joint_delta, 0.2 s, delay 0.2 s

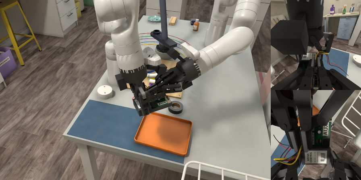R joints -52 17 -34 116 -1 43 97, 424 -431 187, 18 13 -98, 96 -25 14, 64. L joints 39 56 -13 74 -84 42 131, 412 -375 215, -18 -91 -38, -96 25 -14, 6. Camera 836 -709 670, -64 40 -65, 53 85 0

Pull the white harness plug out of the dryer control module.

R507498502502506498492490 L465527456516438527600494
